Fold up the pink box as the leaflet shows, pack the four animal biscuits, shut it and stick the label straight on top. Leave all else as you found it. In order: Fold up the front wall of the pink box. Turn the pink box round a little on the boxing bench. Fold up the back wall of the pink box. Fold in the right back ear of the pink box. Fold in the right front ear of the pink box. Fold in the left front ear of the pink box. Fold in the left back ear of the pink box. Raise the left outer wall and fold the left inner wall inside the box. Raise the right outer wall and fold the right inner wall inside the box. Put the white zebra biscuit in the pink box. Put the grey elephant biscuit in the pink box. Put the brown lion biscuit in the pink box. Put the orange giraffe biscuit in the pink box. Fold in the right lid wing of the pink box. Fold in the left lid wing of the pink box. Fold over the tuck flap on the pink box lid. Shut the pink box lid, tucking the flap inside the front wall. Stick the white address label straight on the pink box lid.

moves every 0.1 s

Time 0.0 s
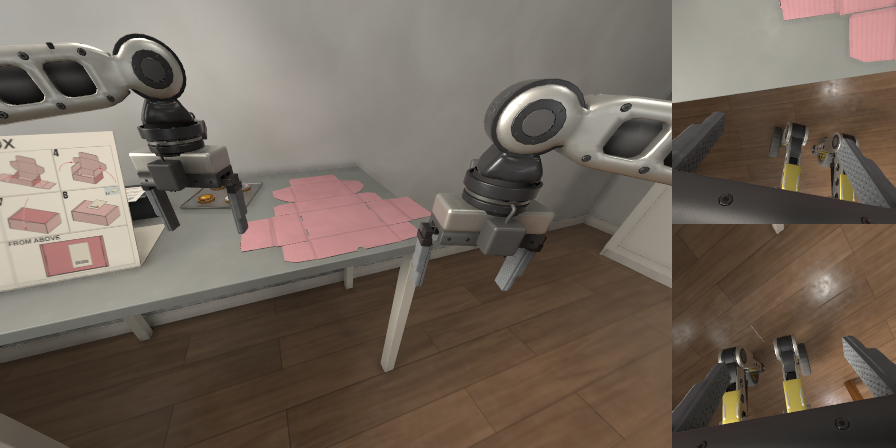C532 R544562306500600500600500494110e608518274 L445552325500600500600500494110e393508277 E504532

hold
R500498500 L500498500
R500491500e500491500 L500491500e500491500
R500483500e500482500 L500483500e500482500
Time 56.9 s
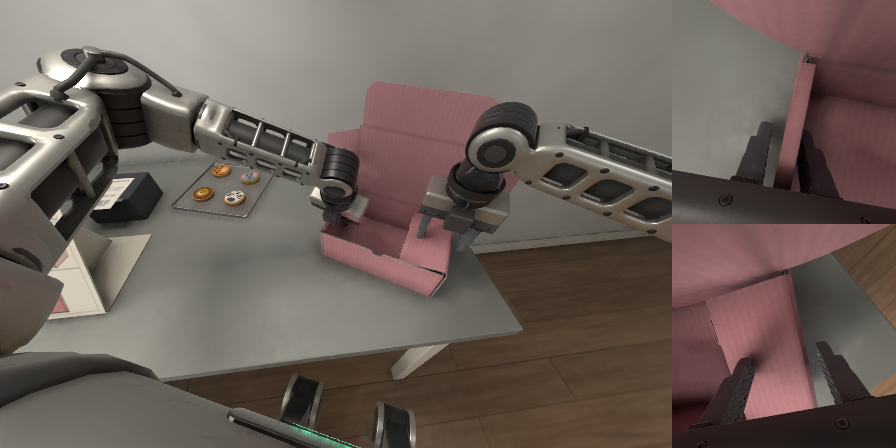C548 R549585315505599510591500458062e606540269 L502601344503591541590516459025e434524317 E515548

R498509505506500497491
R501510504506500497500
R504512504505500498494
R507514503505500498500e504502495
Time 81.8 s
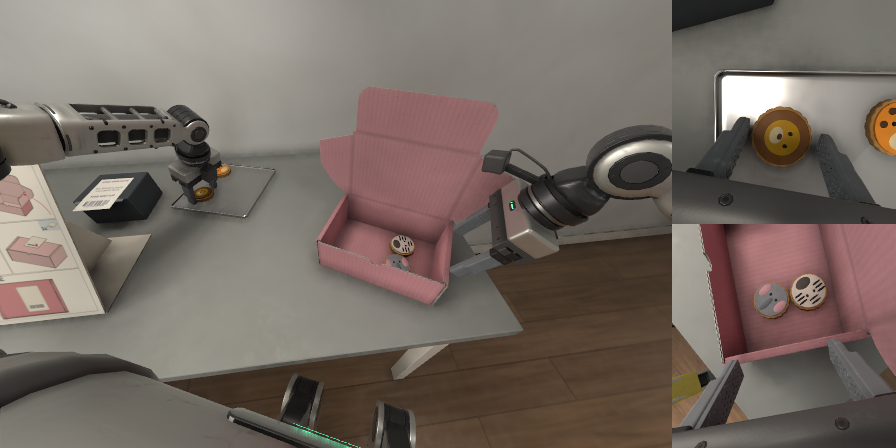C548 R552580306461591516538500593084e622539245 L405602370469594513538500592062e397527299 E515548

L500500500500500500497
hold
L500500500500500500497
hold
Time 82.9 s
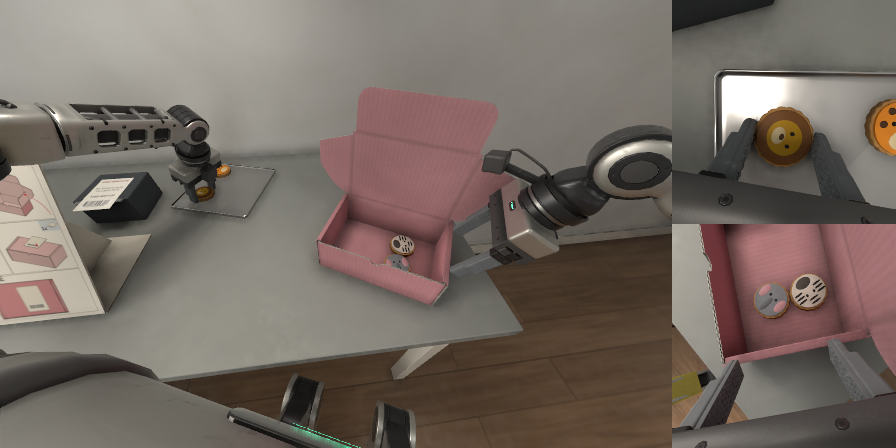C548 R552580306461591516538500593084e622539245 L405602370469594513538500592054e397527299 E515548

L504472499e498488498
L519464494e498485497
L535465488e501485499
L549475484e508489506
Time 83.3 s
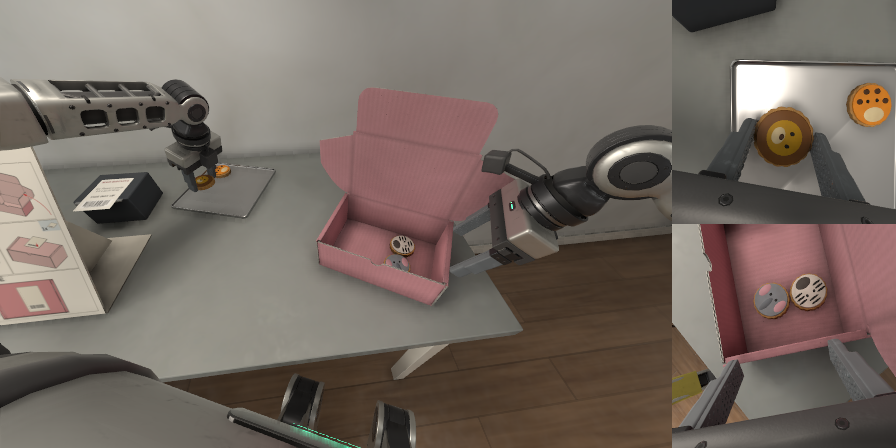C548 R552580306461591516538500593084e622539245 L413589367469594513538500592054e396522298 E515548

L558488482499502500500e514492511
L562496480499510500500e515492511
L562497479500519500500
L562495479500524500500
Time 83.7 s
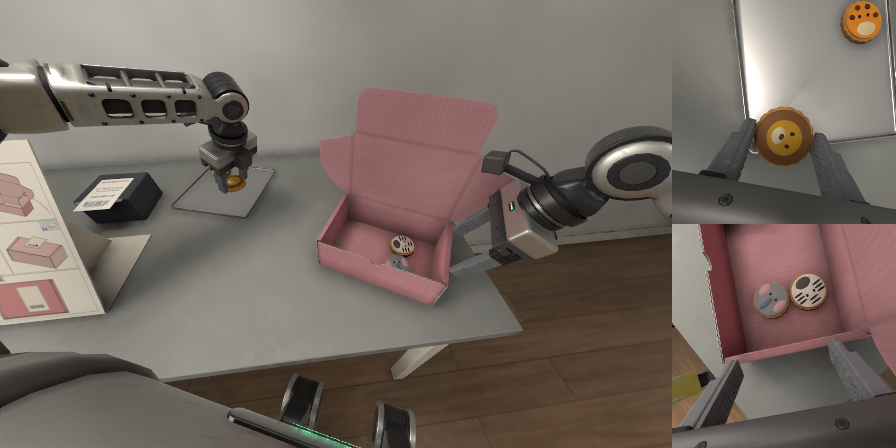C548 R552580306461591516538500593084e622539245 L439585359470594518551500586054e402518302 E515548

L562494479500525499500
L561493478499525499500e521491512
L559491477499525500500e526489513
L559488476500524500500e529490513
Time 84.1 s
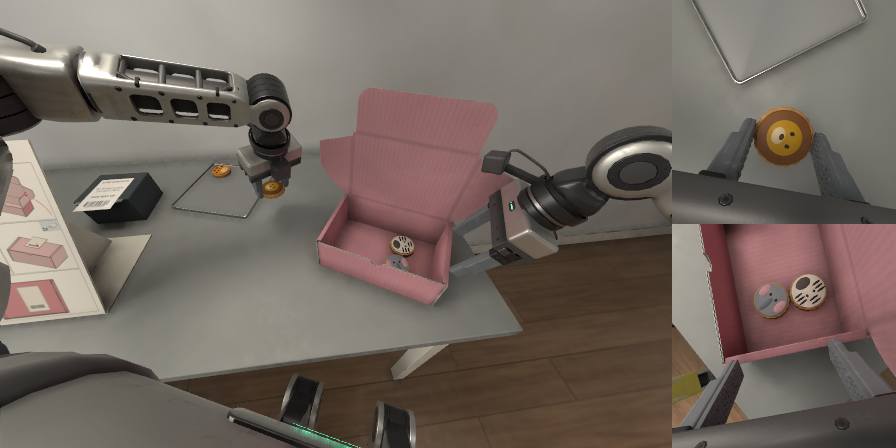C548 R552580306461591516538500593084e622539245 L465582349479594527579500561054e411515308 E515548

L559487475500524499500e531491512
L559487476500525499500e534490511
L560489478500525500500e538491511
L561491481500524500500e542494510
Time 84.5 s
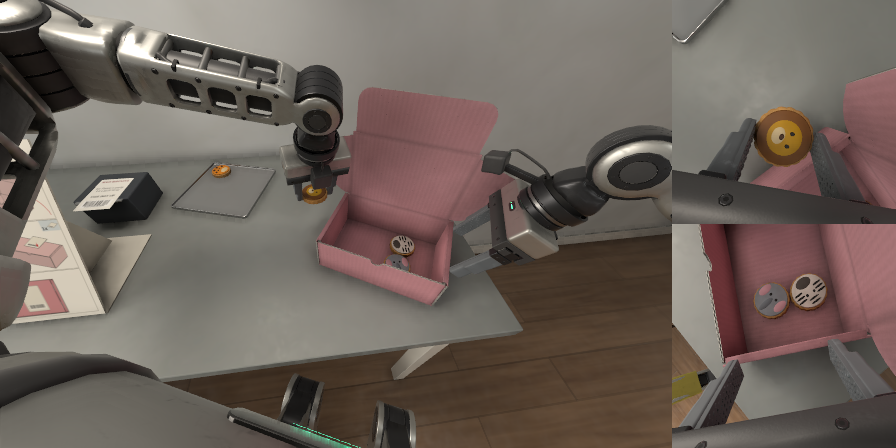C548 R552580306461591516538500593084e622539245 L491577339490594533596500528054e426511313 E515548

L562495484499524500500e544496508
L560505487499525499500
L554519490500525499500
L534540494500524499500
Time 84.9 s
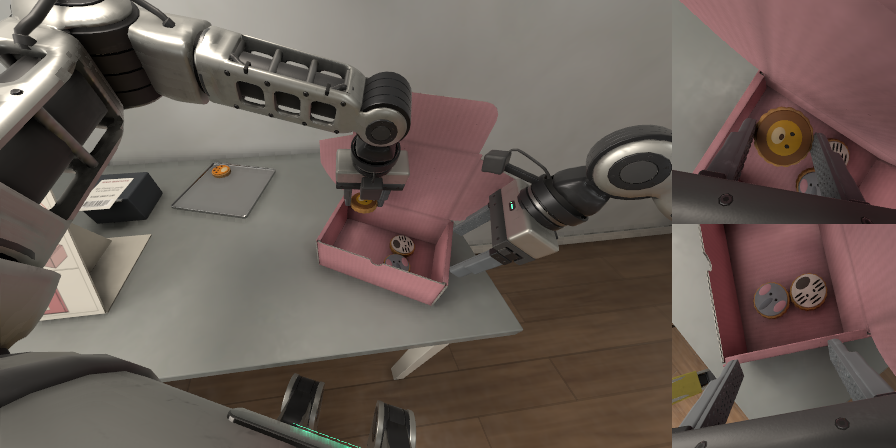C548 R552580306461591516538500593084e622539245 L516579333503594533600500492054e444512316 E515548

L514554498500523500500e507527505
L502551500500519500500
L499538501501514499500
L499525501500508499500
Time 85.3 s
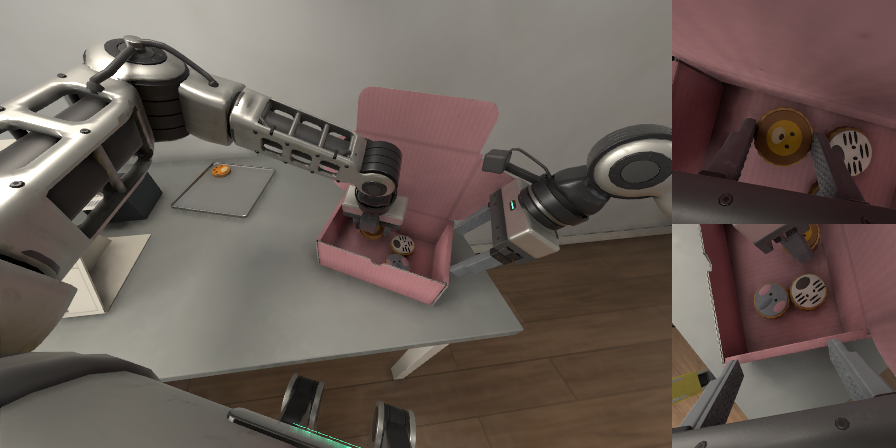C548 R552580306461591516538500593084e622539245 L520599333512594532593500464054e445523318 E515548

L499515500
hold
hold
hold
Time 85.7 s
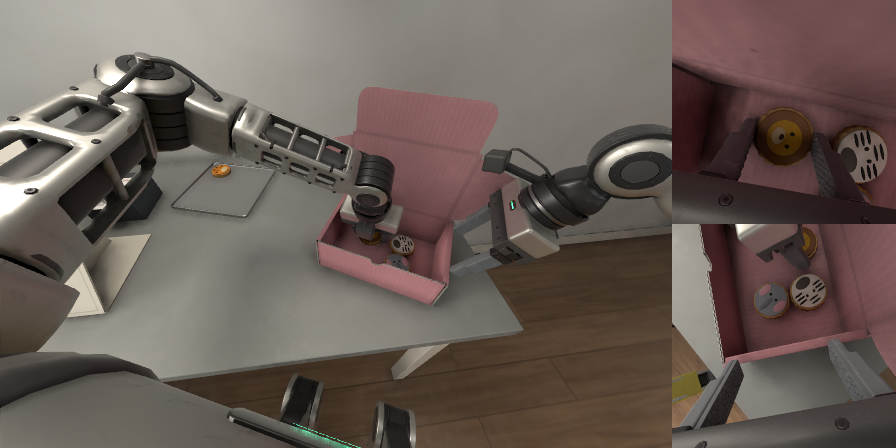C548 R552580306461591516538500593084e622539245 L520602333513594531592500462054e445525318 E515548

L500501500500500500512
hold
hold
hold
L500486501
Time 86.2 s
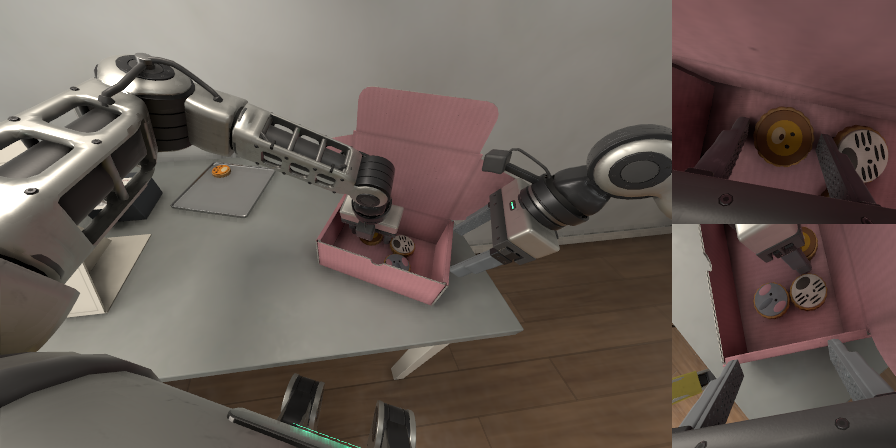C548 R552580306461591516538500593084e622539245 L520603333513594531592500462066e445525318 E515548

L500461501
L496444502e488468496
L488443504e482468494
L475457512e471478493
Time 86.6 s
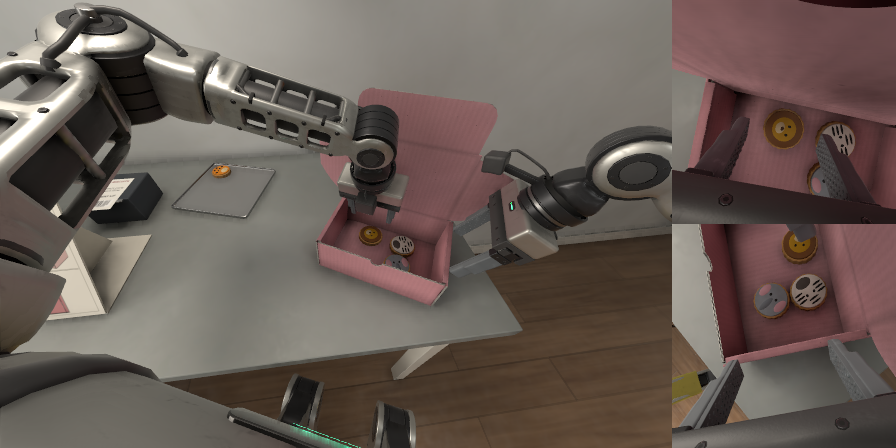C548 R552580306461591516538500593084e622539245 L517583334513594531592500462066e440515317 E515548

L459480520e459494492
L448498525e452504490
L445507527e452508487
L445509528e456509485
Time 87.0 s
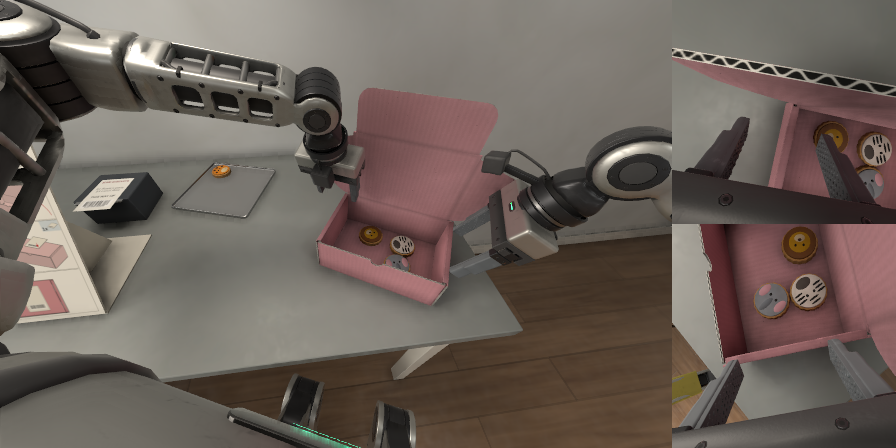C548 R552580306461591516538500593084e622539245 L497579344513594531592500461066e421514312 E515548

L446508529e459509483
L447507530e465509483
L447506532e471510484
L448504533e476507485
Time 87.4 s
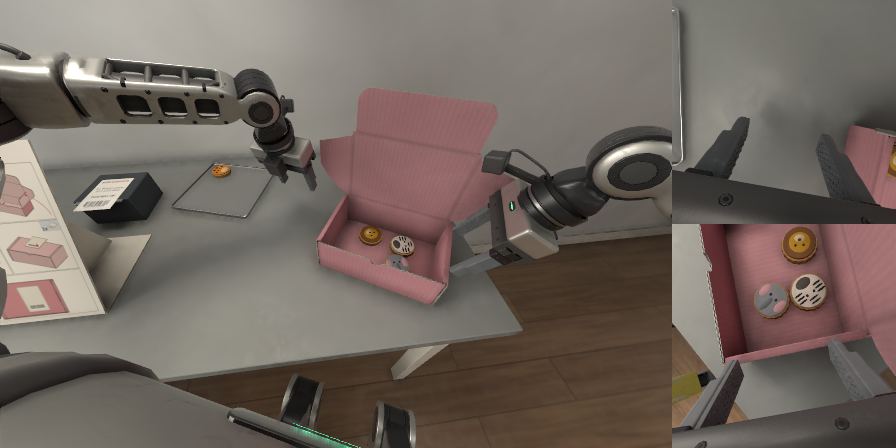C548 R552580306461591516538500593084e622539245 L477581355514594531592499461066e405518305 E515548

L448503533
L448502534501495501500
L448502534501486501500
L449501534500477500500
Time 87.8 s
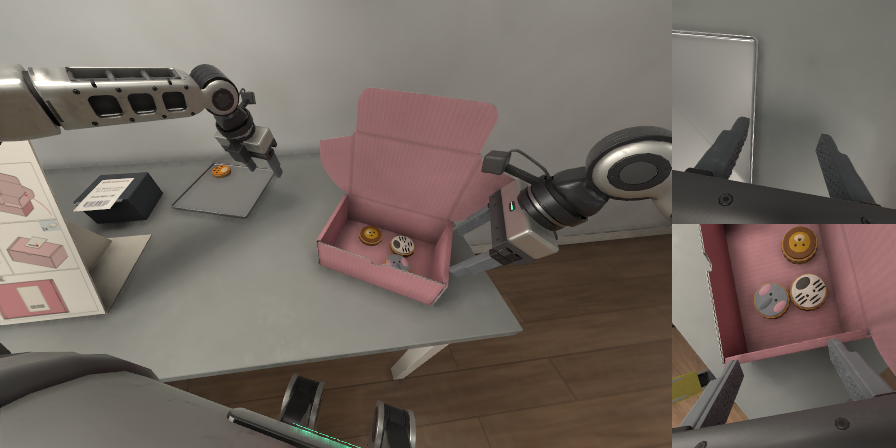C548 R552580306461591516538500593084e622539245 L452583371510594532595500470066e398521300 E515548

L449501533500471500500e503501503
L448501533500469500500e508498507
L448501534501468501500
L449503534501473501500
